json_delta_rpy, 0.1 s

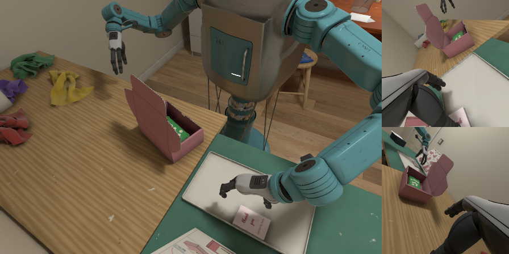R 437 -333 153, 17 20 -97, 62 74 26, 96, tips 15 -12 123, 21 102 126, 4 106 125. L 504 380 82, 0 -2 -100, -44 90 -2, 96, tips 15 11 123, 22 -105 125, 4 -105 125. Base. Camera 757 484 664, -42 -52 -75, -73 68 -6

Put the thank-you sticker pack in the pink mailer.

{"left": {"position": {"x": 3.9, "y": 10.7, "z": -1.5}, "rotation": {"roll": 0.0, "pitch": -0.2, "yaw": -1.8}}}
